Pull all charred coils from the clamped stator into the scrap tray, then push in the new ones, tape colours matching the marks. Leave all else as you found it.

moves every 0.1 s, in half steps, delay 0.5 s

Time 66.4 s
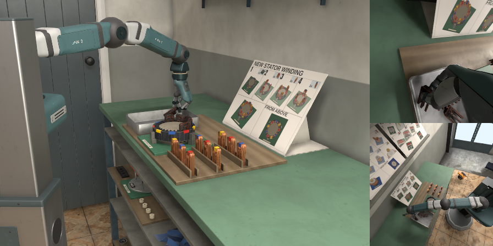C517 R486600626450580534566560455003t523535623i516561625m507545562e438517551

R521474484m499500502
R520454486
R510440493m500500502
R501434488503500497500m500500502
R500438476506500495500
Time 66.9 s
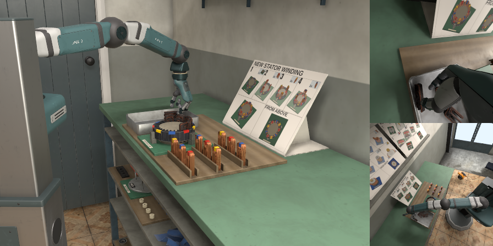C517 R486600626450580534566560455015t516526624i515568625m507544570e438517551

R501454455509500491500
R503478435514502487500
R501492411519502480500
R500498394523502474500
R499500384522504472500
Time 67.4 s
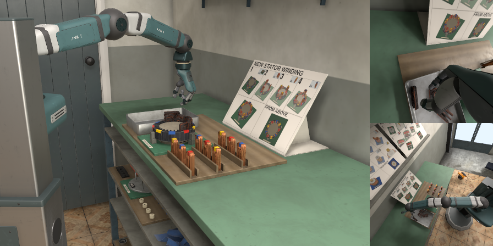C517 R490587623451580535566560456017t516524624i515569625m506543573e438507548

R499502384520504471500
R500502385519504469500
R501502383516504468500
R501502383515506466500
R502504385513506466500
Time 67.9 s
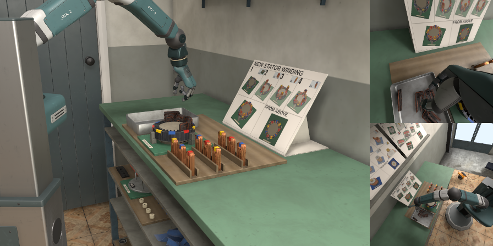C517 R491581604464580548575555464017t516524624i515569625m506543574e433477533

R502504389510506465500
R503502393507508464500
R501506407505508467500
R502510428502506475500
R503528454500504485500
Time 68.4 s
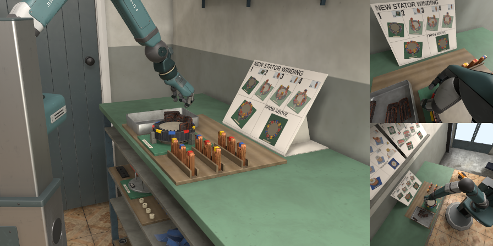C517 R493580574490577564587537469017t516524624i515569625m506543574e427462515

R502550475500502491500
R502554490
R501546497t500503500i500497500
R502528499t500504500i500496500
R499512498t500504500i500496500
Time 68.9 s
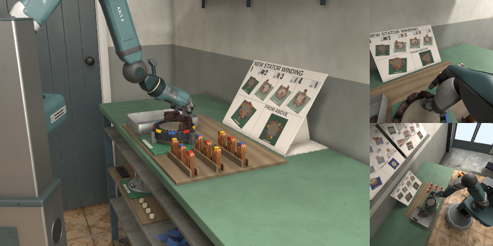C517 R494581548516571568593512465017t516524624i515569625m506543574e430460507

R499504498t499504500i500496500
Rt499504500i500496500
Ri500496500
Rt500499500i500496500
Ri500495500
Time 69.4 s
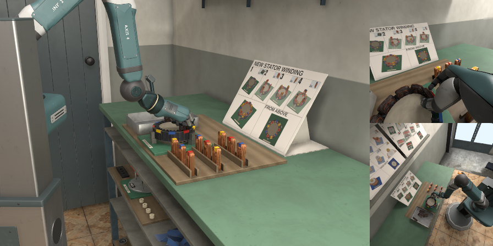C517 R495593545520570568593508464014t516527624i515567625m506543574e440469510

Rt500505499i500496499
Rt502520494i503483493m500500498
Rt504532486i506471485m500500497
R500500500t503533485i506470484m500500497
Rt503534484i507468482m500500497
Rt501534484m500500497
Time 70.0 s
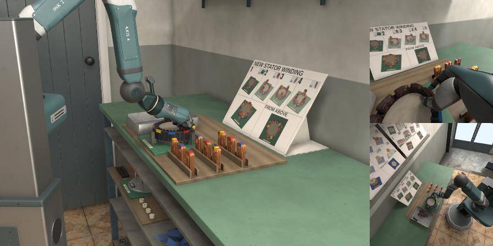C517 R495593545520570568593508464008t515529624i515561626m506544574e441470510

R499496503i506469483m500500497
R497494503m500500497
R499490503
R500488504t500536483i506471484m500500497
R496488506t502535483i506471484m500500497
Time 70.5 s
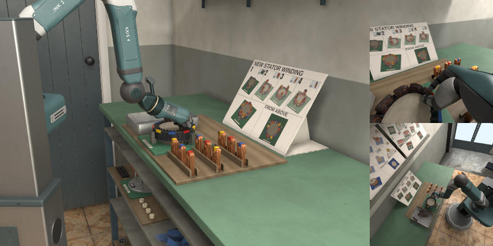C517 R495594545521571568593508464003t518532624i516557624m506544570e441470510

R494486507
R494470505t500536482m500501498
R494450505
R493436508
R493428510t499534483i506469482m500500499
R492432517502498504500
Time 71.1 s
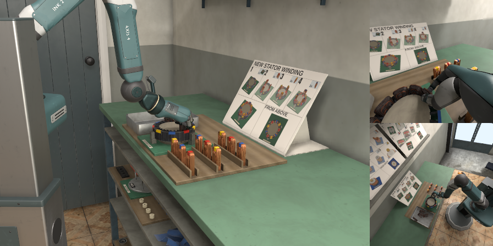C517 R496593545520571568593508464001t519534624i516555623m506544565e440469510

R492442521501496506500
R493462536500496513500t503530485i506469482
R489484553500494520500t503523490i504475487m500500499
R482498575500492529500t503519493i503478490
R477502594496492535500t504523490i505475487
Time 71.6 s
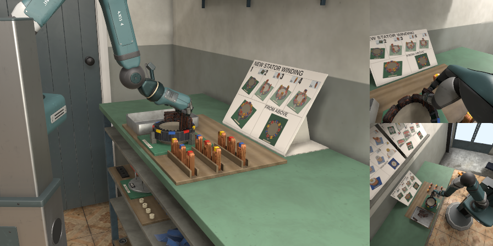C517 R495580544521570568593508463000t518536623i516557624m506545563e430460505

R475502604493492538500t504527488i504472485
R472502607491494537500t505531485i505469482m500500501
R472502607488494536500t506532484i507468481
R471504608485494535500
R471504610483496534500
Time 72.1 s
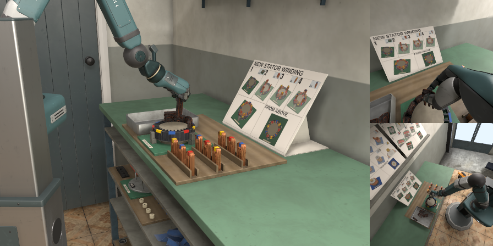C517 R492572556507573568592522467000t515536623i517557625m506545562e420454505

R471504610479496532500
R471504608478496530500
R472504606477496526500
R474510596478498523500
R478522581482498517500
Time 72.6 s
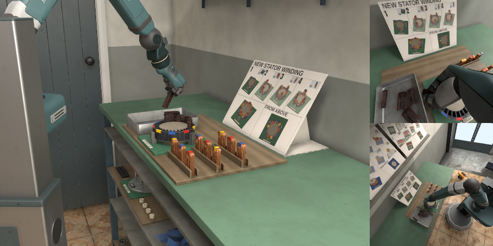C517 R483573583478577559582548468000t516536623i516556624m506545563e421459517

R485544558486498513500
R491566533493500508500
R496580515497500503500
R500582504t506530485i507469482
R500566500
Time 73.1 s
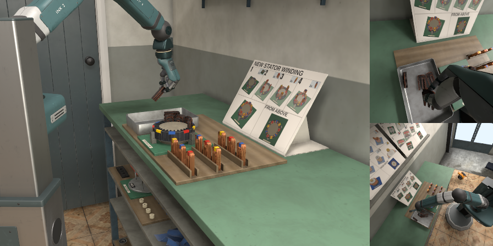C517 R474575611456580541568560458000t516536623i516556624m506545563e426475537

R500546500t505527487i506472484
R500526500t501512496i502487495
R500512500t498499500i500501500
R502502499500502500500t498497500i500503500
Rt499496500i500504500
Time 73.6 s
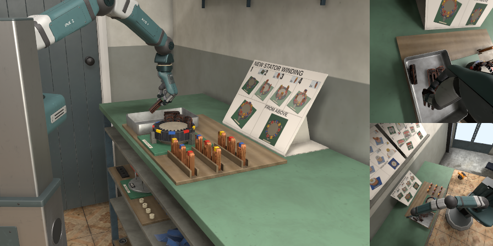C517 R471593619451580534565560453000t516536623i516556624m506545563e430493548

Rt499492500i499508500m500498503
Rt499493501m500499504
Ri499505501m500499507
Rm500500505
hold
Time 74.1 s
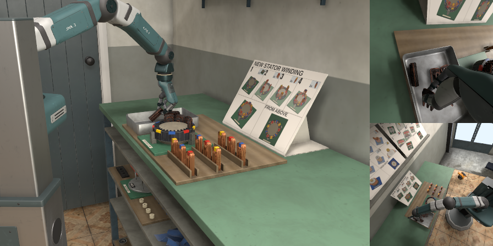C517 R471600619451580535565560453003t517534623i516559625m506545563e431496549

Rm500500502
Ri500500499m500500502
R506490493t500498500i500501499m500500502
R517476485m500500502
R519458485i500501500m500500502
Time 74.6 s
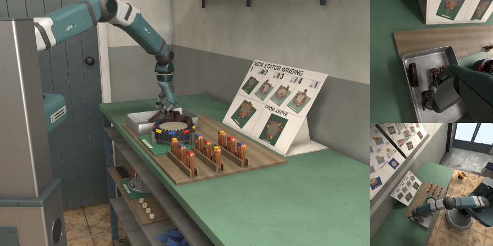C517 R472600619451580535565560453015t515526624i515568626m506543569e431496549

R512442492t500501500m500500502
R506434493502494499500t500503500i500498500
R502434490505484496500t500508499i501493499m500500499
R503452483507470492500t500503500i500497500m500501500
R504476476510458489500t500497500i500501500
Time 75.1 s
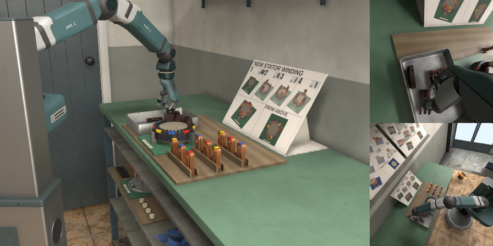C517 R474596617451580535565560453017t515525624i515569625m507543573e432495548

R505492467510444484500
R506496460511434477500t500497500
R504496456512430473500
R502496457508428470500
R502498457505428467500
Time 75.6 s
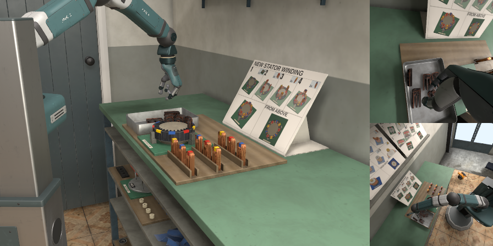C517 R475581614449580531574559467010t515530624i515566625m507543573e430484542

R502498457503430463500
R501498455499432461500
R499498454497434460500
R499500454495436456500
R499500454492436453500
